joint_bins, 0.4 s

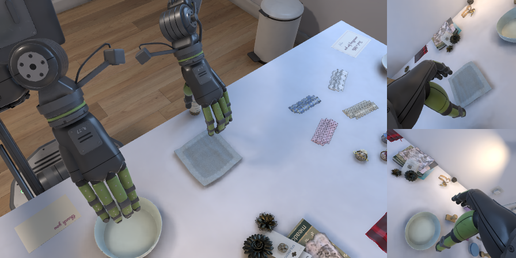R joints 91 10 -75 84 -126 92 -112, 561 28 979, 0 0 -100, 100 0 0, 96, tips 15 -12 123, 21 106 124, 4 106 125, -13 107 122, -28 104 102. L joints 78 74 -84 122 55 -63 54, 460 296 860, 0 0 -100, -100 4 0, 86, tips 15 3 125, 21 -97 125, 4 -99 125, -12 -99 122, -28 -102 104. Torso joints 335. Camera 873 -40 1484, -49 38 -78, 61 79 -1

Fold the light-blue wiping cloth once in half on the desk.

128 128 128 128 128 128 128 255 128 128 128 128 128 128 128 128 128 128 128 128 128 128 128 116 125 123 130 109 135 140 197 128 123 128 128 132 128 128 132 128 128 133 128 129 133 131 128
